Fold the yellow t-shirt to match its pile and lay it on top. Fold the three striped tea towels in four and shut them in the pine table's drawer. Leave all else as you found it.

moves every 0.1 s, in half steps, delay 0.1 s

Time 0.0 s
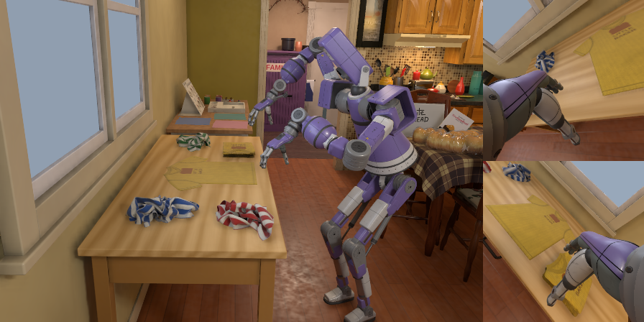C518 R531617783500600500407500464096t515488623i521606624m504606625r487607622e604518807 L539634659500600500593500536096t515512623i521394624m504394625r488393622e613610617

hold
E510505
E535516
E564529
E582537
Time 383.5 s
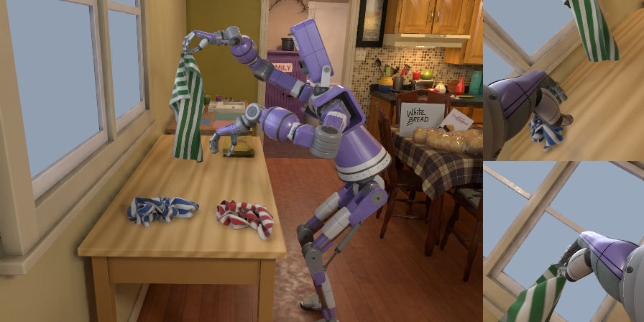C518 R442522708432571482432430481000t516541623i521555625m504556625r487550622e529546772 L484615636480598507592521467035t515478624i521429625m504428626r487427622e574588579

hold
hold
hold
hold
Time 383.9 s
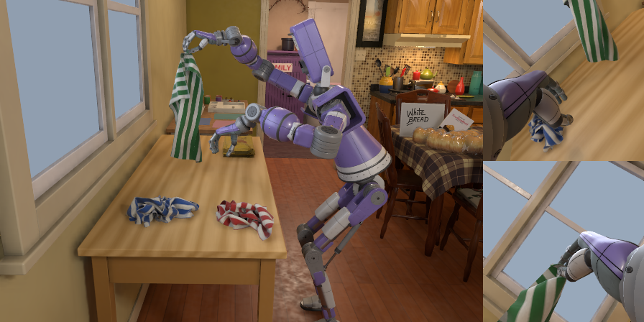C518 R442522708432571482432430481000t516541623i521555625m504556625r487550622e529546772 L484615636480598507592521467035t515478624i521429625m504428626r487427622e574588579

hold
hold
hold
hold
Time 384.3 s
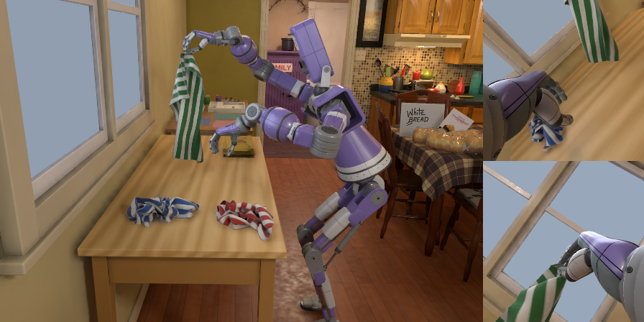C518 R442522708432571482432430481000t516541623i521555625m504556625r487550622e529546772 L484615636480598507592521467035t515478624i521429625m504428626r487427622e574588579

hold
L492490502508498498500t500501500i500499500m500499500
L482478504516496496500t500502500i500498500m500498500r500498500
L468464506526494494500t500504500i500496500m500496500r500497500
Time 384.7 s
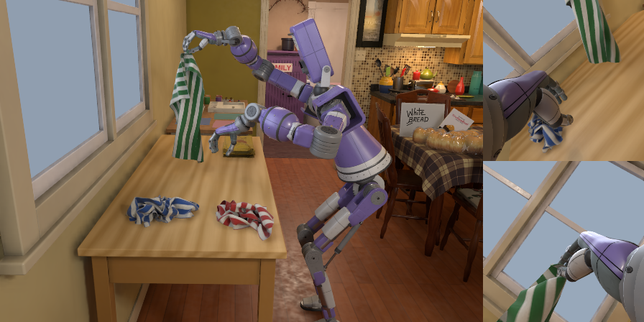C518 R442522708432571482432430481000t516541623i521555625m504556625r487550622e529546772 L483613636481598512593522469036t515479624i521428625m504428626r487427622e573589579

L460456510532494492500t500502500i500498500m500498500r500498500
L458452512536492490500t500504500i500496500m500496500r500496500
L458454514536492490500t500502500i500498500m500498500r500498500
L458454516536492492500t500505500i500495500m500495500r500495500
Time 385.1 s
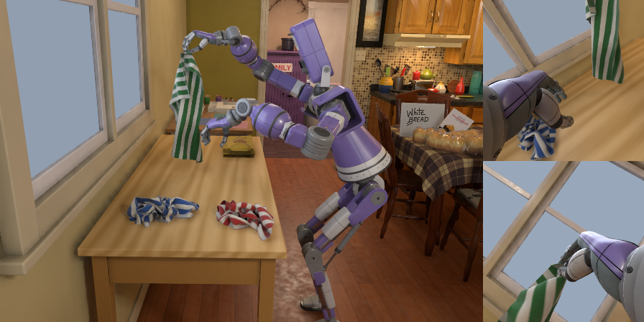C518 R442522708432571482432430481000t516541623i521555625m504556625r487550622e529546772 L475604639486593534595522479044t515482624i521424625m504424626r487423622e565591583

L458456518536492492500t500502500i500499500m500499500r500499500
L460456520536492492500t500506500i500495500m500495500r500495500
L460460520536492490500t500502500i500498500m500498500r500498500
L460460522536490492500t500506500i500494500m500494500r500494500
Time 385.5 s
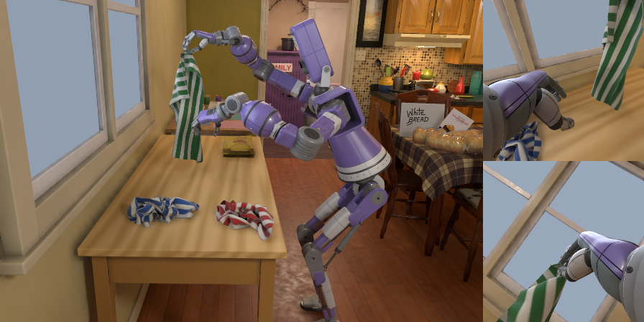C518 R442522708432571482432430481000t516541623i521555625m504556625r487550622e529546772 L466594644490582556598519490053t515487625i521420625m504419626r487419622e557592588

L460462522536490492500t500501500i500498500m500498500r501498500
L460464524536494492500t500505500i500495500m500495500r501495500
L460464526536498490500t500502500i500498500m500498500r500498500
L460466530536500492500t500504500i500496500m500496500r500496500
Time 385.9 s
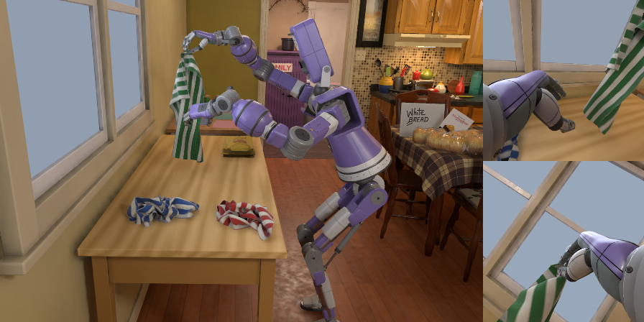C518 R442522708432571482432430481000t516541623i521555625m504556625r487550622e529546772 L458586650492566575599514498061t515491625i521415626m504415626r488414622e549594593

L462468532538500492500i500498500m500498500r500498500
L462470534538500492500t500503500i500497500m500497500r500497500
L462470536538500492500t500503500e466504536
L462470540538500492500i500498500m500498500r500498500
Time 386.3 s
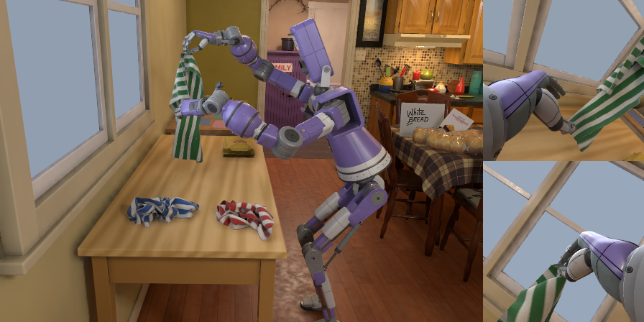C518 R442522708432571482432430481000t516541623i521555625m504556625r487550622e529546772 L451580656495547588600509500066t515493625i521413626m504412626r488412622e544595599

L462472542538500492500t500503500i500498500m500498500r500498500
L464474544536500492500
L464476544536500492500i500498500m500498500r500498500
L470480536530500494500
